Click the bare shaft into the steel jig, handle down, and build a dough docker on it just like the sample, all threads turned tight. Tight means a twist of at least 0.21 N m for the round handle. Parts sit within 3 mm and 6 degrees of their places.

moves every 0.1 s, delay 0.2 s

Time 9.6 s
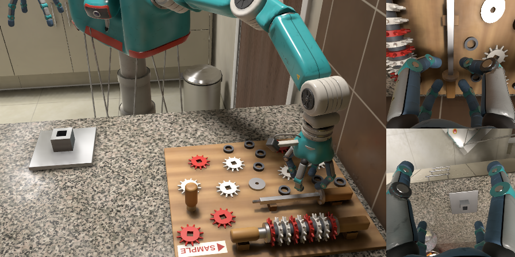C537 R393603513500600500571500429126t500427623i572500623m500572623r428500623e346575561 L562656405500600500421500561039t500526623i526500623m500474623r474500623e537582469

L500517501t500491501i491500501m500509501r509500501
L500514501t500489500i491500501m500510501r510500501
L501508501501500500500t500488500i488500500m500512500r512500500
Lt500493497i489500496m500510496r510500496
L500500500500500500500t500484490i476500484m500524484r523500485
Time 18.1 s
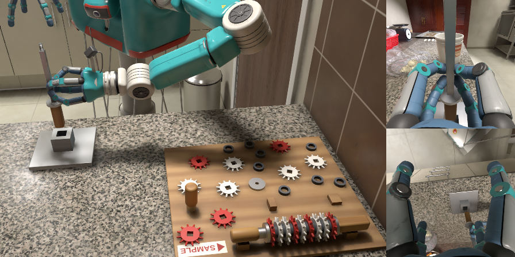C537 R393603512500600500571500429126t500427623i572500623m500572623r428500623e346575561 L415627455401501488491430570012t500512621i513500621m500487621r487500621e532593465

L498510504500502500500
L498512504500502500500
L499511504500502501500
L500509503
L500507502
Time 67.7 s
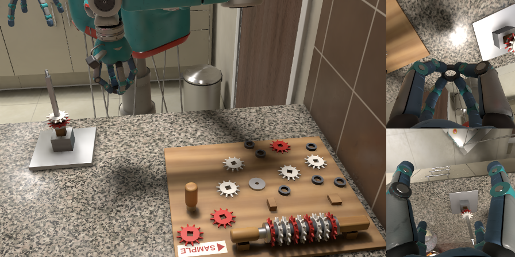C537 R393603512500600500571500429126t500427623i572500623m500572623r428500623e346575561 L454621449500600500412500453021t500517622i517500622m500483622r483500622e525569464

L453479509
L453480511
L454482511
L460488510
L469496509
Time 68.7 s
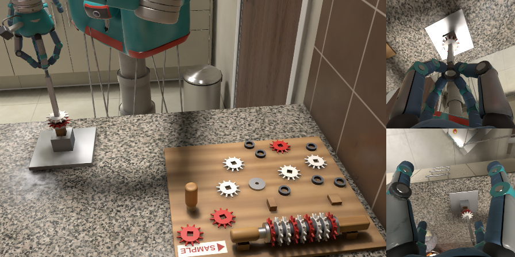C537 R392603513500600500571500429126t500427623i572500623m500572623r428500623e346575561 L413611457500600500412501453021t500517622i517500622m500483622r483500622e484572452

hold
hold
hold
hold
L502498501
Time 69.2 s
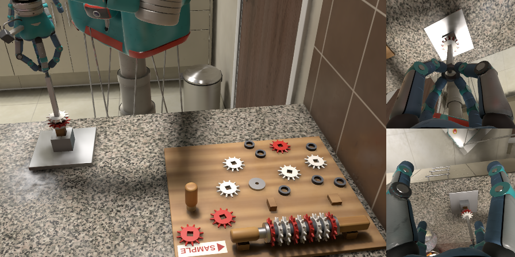C537 R393603512500600500571500429126t500427623i572500623m500572623r428500623e346575561 L413612457500600500412500453021t500517622i517500622m500483622r483500622e484573452

hold
hold
hold
L501504503
L501509504501500501500e502500500
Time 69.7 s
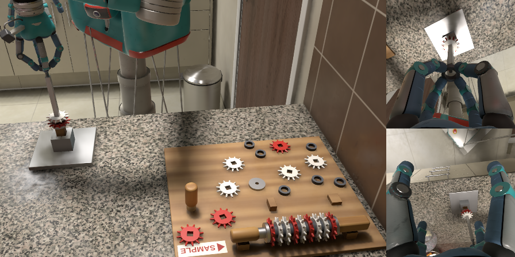C537 R393603512500600500571500429126t500427623i572500623m500572623r428500623e346575561 L413612457500600500412500453021t500517622i517500622m500483622r483500622e484573452

L501509502i484501493m500517491r518501491e503500500
L501507501i484501493r518501491e503504499
L501506501i484501492r517501491
L501504501i484501492r517501491
L501503501i484501492r517501491
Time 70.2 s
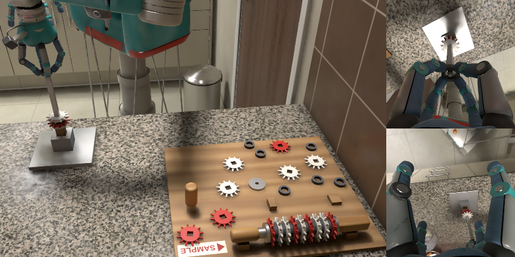C537 R393603513500600500571500429126t500427623i572500623m500572623r428500623e346575561 L414616458499600501412500453021t500517622i517500622m500483622r483500622e485573452

L501502501i484501492r517501491
Li484501492r517501491
Li484501492r517501491
Li484501492r517501491
Li484502492r517501491
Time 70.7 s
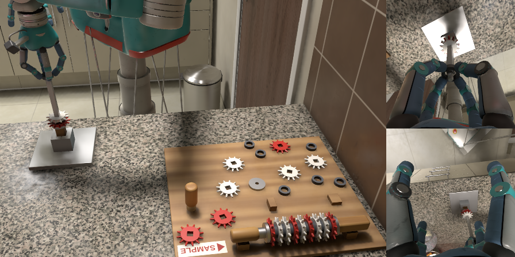C537 R393603512500600500571500429126t500427623i572500623m500572623r428500623e346575561 L414618458499600501412500453021t500517622i517500622m500483622r483500622e485575452

L501501500i484502492r517502491
L501509501i484502491r517502491
L501518501i484502491r517502491
L500524501i484502492r517502491
L500525501t500492496i488501494m500513494r513501494
L501520501t500497499i496500498m500505498r505500498
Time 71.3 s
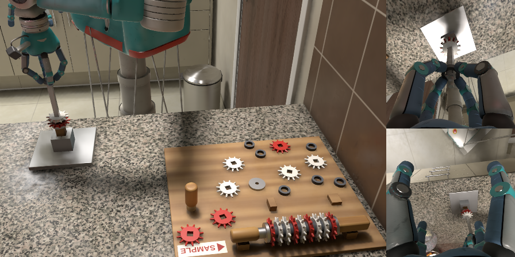C537 R393603512500600500571500429126t500427623i572500623m500572623r428500623e346575561 L414623458499600501412500453021t500517622i517500622m500483622r483500622e486577451

L501512501t500501500i501500500m500499500r499500500
L501505501t500502500i502500500m500498500r498500500
Lt500503500i503500500m500497500r497500500
L501499501t500504500i504500500m500496500r496500500
Lt500505500i505500500m500495500r495500500
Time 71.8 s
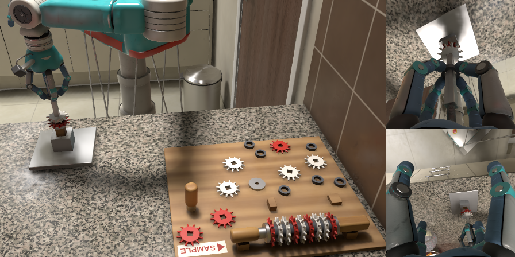C537 R393603512500600500571500429126t500427623i572500623m500572623r428500623e346575561 L414632458499600501412500453025t500519623i519500622m500481622r481500622e486581451

hold
L500496501t500503501i503500501m500497501r497500501
L500485501i502500501
L500472500
L500458500r499500500
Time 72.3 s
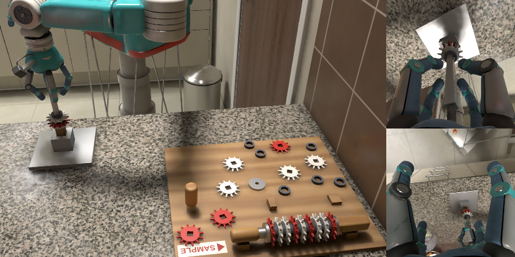C537 R393603512500600500571500429126t500427623i572500623m500572623r428500623e346575561 L414632458499600501412500453035t500524623i524500622m500476622r476500622e486581451

L503450500t500504500i504500500m500496500r496500500
L515455498499499500500t500510500i510500500m500490500r490500500
L529469496
L541490495500499500500
L549509494
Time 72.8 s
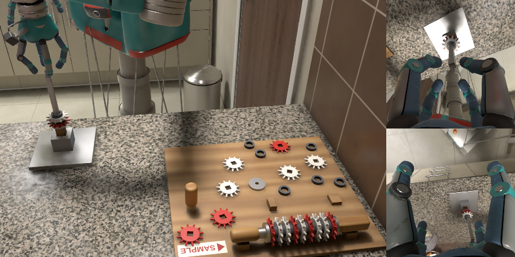C537 R392603513500600500571500429126t500427623i572500623m500572623r428500623e346575561 L416612457499600501412500452044t500529624i528500623m500471623r471500623e487572452

L552518494500499500500
L552519496
L551519497500499499500
L551520498500498499500
L551521498
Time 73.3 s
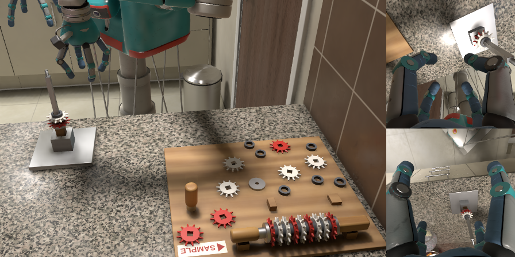C537 R393603512500600500571500429126t500427623i572500623m500572623r428500623e346575561 L441615454499600500413499451057t500535624i535500623m500465623r465500623e513571458

L550522497500499500500
L550523495500498500500
L550522494
L549523492500499500500e522488531
L548523490500498500500e518491527
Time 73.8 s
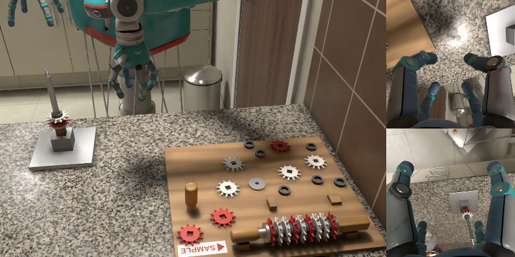C537 R393603513500600500571500429126t500427623i572500623m500572623r428500623e346575561 L469628452499600500415499448057t500535623i535500623m500465623r465500623e537565475

L549522488500498500500
L550522487500498499500
L548522487
L548521487500499500500
L550520488500499500500
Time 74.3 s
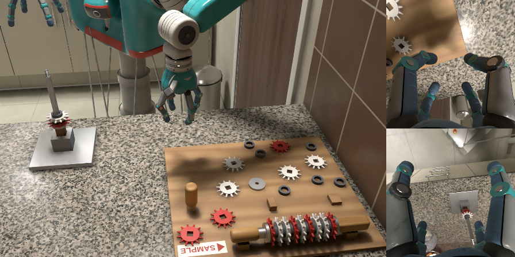C537 R393603513500600500571500429126t500427623i572500623m500572623r428500623e346575561 L496641446500600500416500445057t500535623i535500623m500465623r465500623e546559489

L549520489500499499500
L542522491500499499500
L533525493
L520526496499499500500e499510491
L509524499
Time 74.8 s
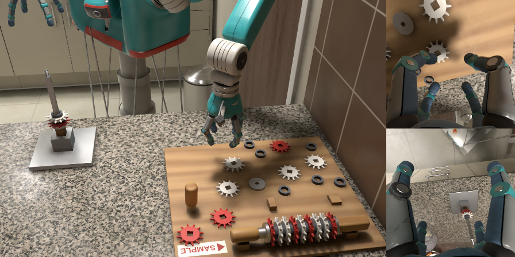C537 R393603513500600500571500429126t500427623i572500623m500572623r428500623e346575561 L523655439500600501417500444057t500535623i535500623m500465623r465500623e547559491

L503514500
L501504501
hold
hold
hold
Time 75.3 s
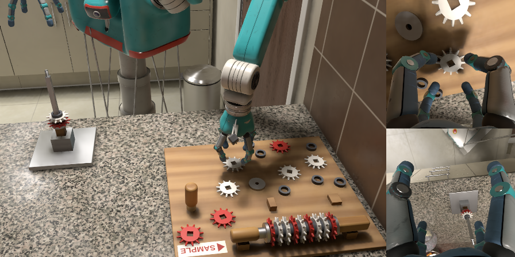C537 R393603513500600500571500429126t500427623i572500623m500572623r428500623e346575561 L527664438500600500418500443057t500535623i535500623m500465623r465500623e547561488

hold
hold
L500499500
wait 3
L501506501
L501513501
L501514500
L500512500
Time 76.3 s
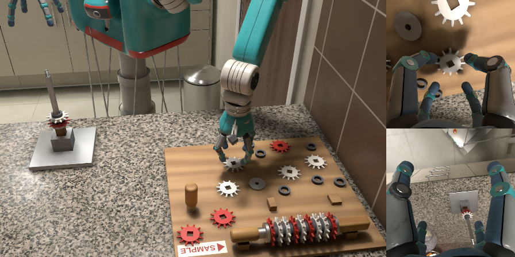C537 R393603513500600500571500429126t500427623i572500623m500572623r428500623e346575561 L527665438500600500418500443057t500535623i535500623m500465623r465500623e546562487

L500510501500499500500
L501508501
L501504501500500500500
hold
Lt500491500i491500500m500509500r509500500
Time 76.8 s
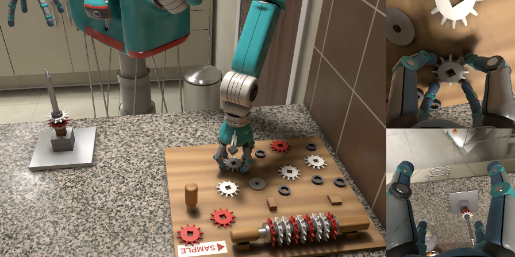C537 R393603513500600500571500429126t500427623i572500623m500572623r428500623e346575561 L527672438500600500419500442057t500535623i535500623m500465623r465500623e545565483

Lt500487500i488500500m500512500r512500500
Lt500487500i488500500m500512500r512500500
Lt500498499i496500499m500504499r504500499
Lt500492497i490500497m500511497r510500497
Lt500486495i482500493m500518493r518500493
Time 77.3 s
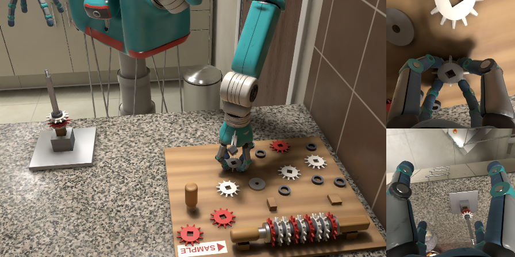C537 R393603513500600500571500429126t500427623i572500623m500572623r428500623e346575561 L527672438500600500418500442039t500526624i526500624m500474624r474500624e545564483

Lt500483494i478500491m500522491r522500491
hold
Lt500485493m500520491
Lr519500491
Li481500491
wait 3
L500487500
L498473499
L487463496500501500500
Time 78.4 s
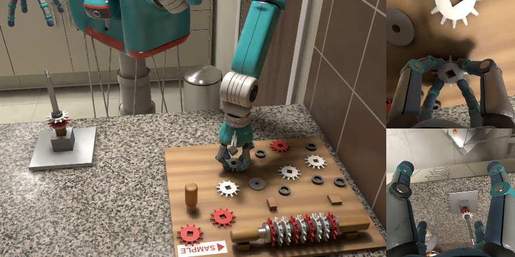C537 R393603512500600500571500429126t500427623i572500623m500572623r428500623e346575561 L527670438500600500418500442034t500523623i524500622m500476623r476500622e545564484

L474460493
L463466489500502500500
L456473488500503500500
L452475489500503500500
L451475491500503500500
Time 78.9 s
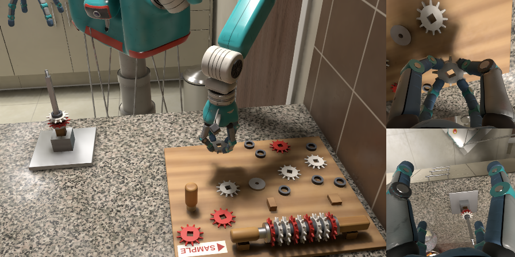C537 R393603513500600500571500429126t500427623i572500623m500572623r428500623e346575561 L514653435500600500417500444034t500523623i524500622m500476623r476500622e546561487

L451475494500503500500
L451475496500503500500
L451476499500503500500
L450476501500503500500
L451475504500502500500
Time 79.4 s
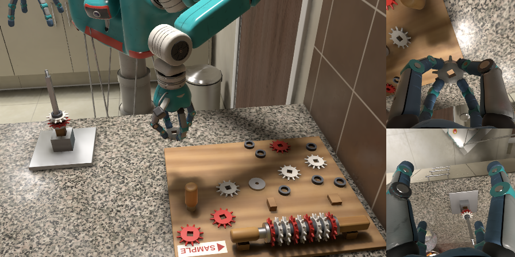C537 R393603513500600500571500429126t500427623i572500623m500572623r428500623e346575561 L487640431501600500414501449034t500523623i524500622m500476623r476500622e540565477

L451475506500502500500e474506477
L452476508500503500500
L451475511500503500500
L452476514500503500500
L453476516500503501500
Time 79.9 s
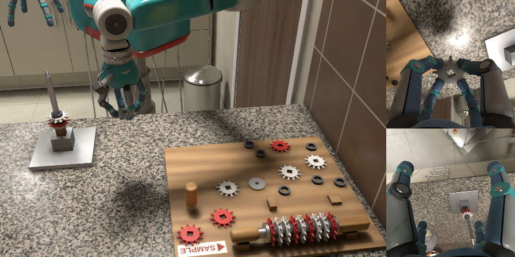C537 R393603513500600500571500429126t500427623i572500623m500572623r428500623e346575561 L457626435501600500411501454034t500523623i524500622m500476623r476500622e523570462

L454476518500502501500
L455475520500502500500
L456475523500503500500e458494490
L457476525500503500500e459490494
L459476526500503500500
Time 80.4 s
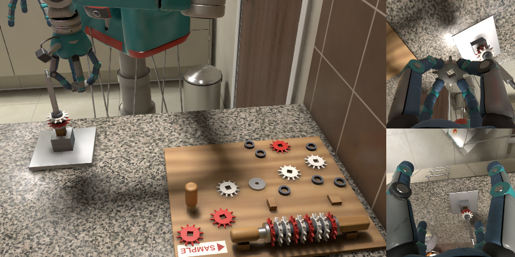C537 R393603512500600500571500429126t500427623i572500623m500572623r428500623e346575561 L435614443501600500409501458034t500523623i524500622m500476623r476500622e507571455

L463479526
L471490521500502500500
L480503515
L490513508
L497517503
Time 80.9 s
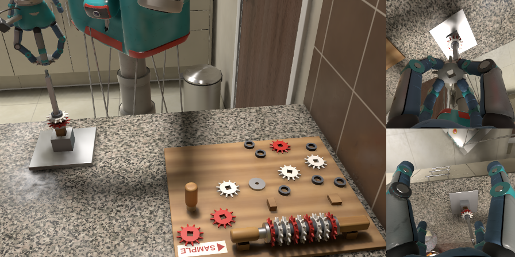C537 R392603513500600500571500429126t500427623i572500623m500572623r428500623e346575561 L414606456502600500407502463034t500523623i524500622m500476623r476500622e484567454

L501511501
hold
hold
hold
hold
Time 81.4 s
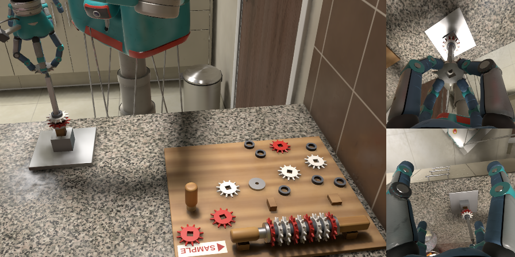C537 R393603512500600500571500429126t500427623i572500623m500572623r428500623e346575561 L413612457501600500407501463034t500523623i524500622m500476623r476500622e483569453

L501503503501501500500
L502508505
L502509504
L502508502
L501506501
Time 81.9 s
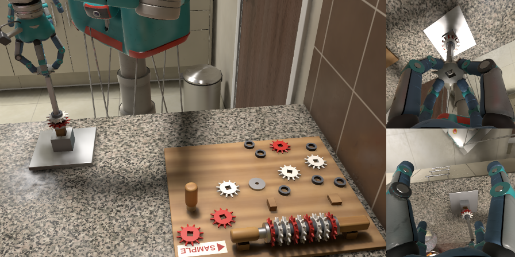C537 R393603512500600500571500429126t500427623i572500623m500572623r428500623e346575561 L413615458501600501407502463034t500523623i524500622m500476623r476500622e484571453

L500504500
L500503501i481499492r519499492
L501502501
hold
hold
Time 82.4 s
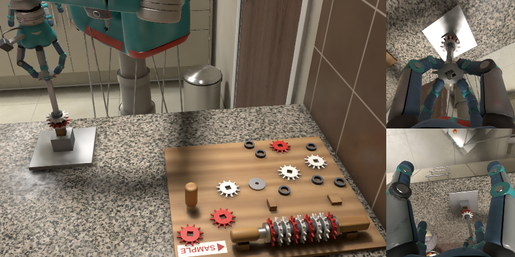C537 R393603512500600500571500429126t500427623i572500623m500572623r428500623e346575561 L413617458501600501407502463034t500523623i524500622m500476623r476500622e484572452

L501500501
L502499500499500500500
hold
hold
L501501501
hold
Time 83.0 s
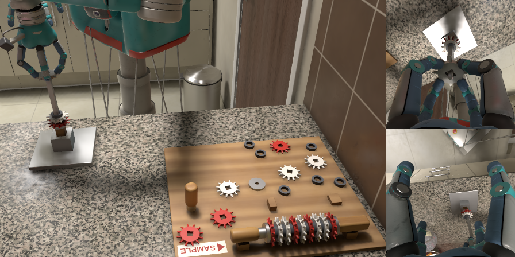C537 R393603513500600500571500429126t500427623i572500623m500572623r428500623e346575561 L414617458501600500407501463034t500523623i523500623m500476623r476500623e484572452

hold
L501499501
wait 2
L500509501t500485493i482499492r519499492
L500520501i482499492r519499492
L501525501500499501500i482499492r519499492
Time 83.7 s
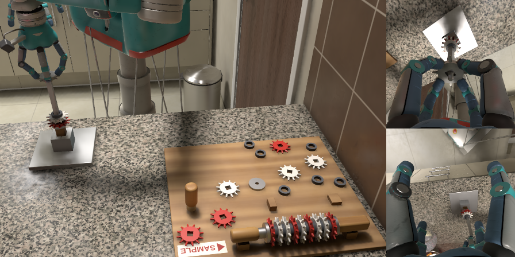C537 R393603512500600500571500429126t500427623i572500623m500572623r428500623e346575561 L414618458501600500407501463034t500523623i523500623m500476623r476500623e484572452

L501525501t500488495i486499494m500515493r515499494
L501520501t500496498i495500498m500505498r505500498
L500513501t500501500i501500500m500499500r499500500
L500506501t500502500i502500500m500498500r498500500
Lt500503500i503500500m500497500r497500500
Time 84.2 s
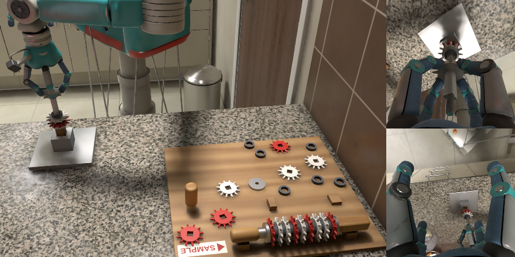C537 R393603512500600500571500429126t500427623i572500623m500572623r428500623e346575561 L414630458501600500407501462034t500524623i524500623m500476623r476500623e485578451

L501499501t500504500i504500500m500496500r496500500
Lt500506500i506500500m500494500r494500500
Li504500500m500496500r496500500
Li503500500r497500500
Lm500499500
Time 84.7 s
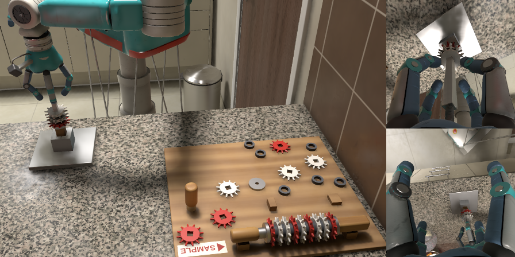C537 R393603512500600500571500429126t500427623i572500623m500572623r428500623e346575561 L413632458501600500407501462045t500529623i529500623m500471623r471500623e485579451

L500491501
L500478500
L500464500
L501452501
L507452496500501500500t500495500i495500500m500505500r505500500
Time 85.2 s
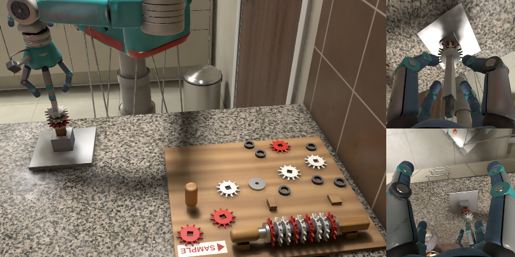C537 R393603512500600500571500429126t500427623i572500623m500572623r428500623e346575561 L413628458500600500407501462050t500532623i532500623m500469623r468500623e485577451

L518461487500502500500
L530479479500504500500t500495500m500505500r505500500
L538500473500505500500t500496500i496500500m500504500r505500500e537497504
L543514471500505499500t500496499i495500499m500506499r506500499
L546517473500505499500t500498500i498500500m500502500r502500500
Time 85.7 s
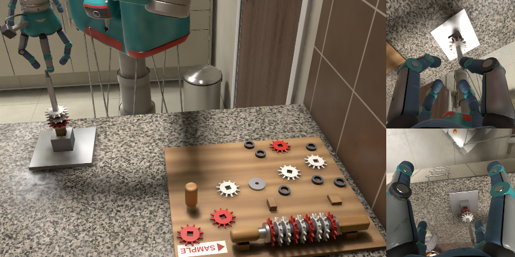C537 R392603513500600500571500429126t500427623i572500623m500572623r428500623e346575561 L420608452500600500406500466041t500527623i527500623m500473623r473500623e491569453

L547517476500506500500t500495498i494500498m500506498r506500498
L548517478500506500500t500500501i500500501m500499500r499500500
L550517480500506500500
L550516483500506500500t500502501i502500501
L551516486500506500500
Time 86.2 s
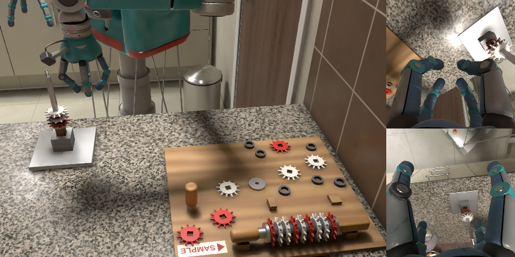C537 R393603512500600500571500429126t500427623i572500623m500572623r428500623e346575561 L445618438501600501403501476030t500522622i522500622m500478622r478500622e514571458

L552517489500506500500
L552517492500505500500
L553517495500505500500
L553517497500506500500
L552517500500506500500
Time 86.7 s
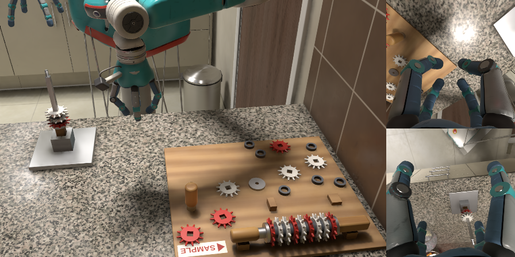C537 R393603512500600500571500429126t500427623i572500623m500572623r428500623e346575561 L473628431500600501401500486035t500524623i524500623m500476623r476500623e533568470

L552517504500506500500
L553517507500506500500
L552517510500506500500e515491526
L551517512500506500500e514493525
L550517515500506500500
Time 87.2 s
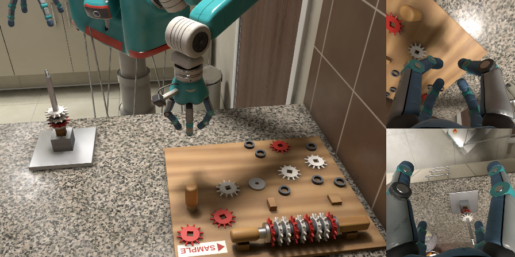C537 R393603513500600500571500429126t500427623i572500623m500572623r428500623e346575561 L505639432500600500400500498035t500524623i524500623m500476623r476500623e546561487

L550517518500506500500
L549517521500506500500
L548517523500505500500
L542519523500505500500e507498517
L536523521500505500500e506503510
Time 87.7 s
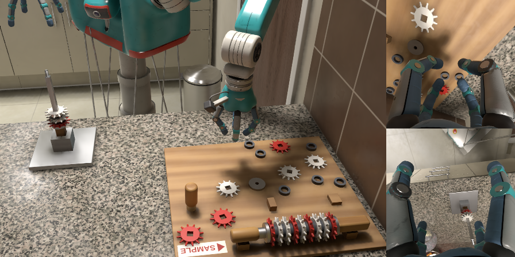C537 R393603513500600500571500429126t500427623i572500623m500572623r428500623e346575561 L529648440500600500400500509035t500524623i524500623m500476623r476500623e550557497

L525525515500504500500
L514526508
L505520503
L502508501
hold
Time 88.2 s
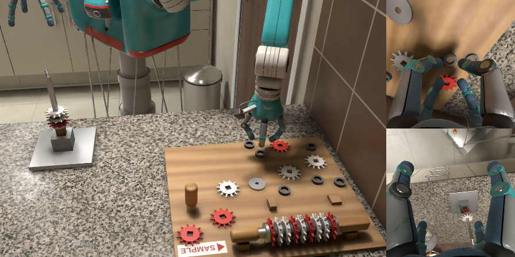C537 R393603513500600500571500429126t500427623i572500623m500572623r428500623e346575561 L545661449499600500401499516035t500524623i524500623m500476623r476500623e552558500

L500499501
hold
L499503500
L499510500
L500513500
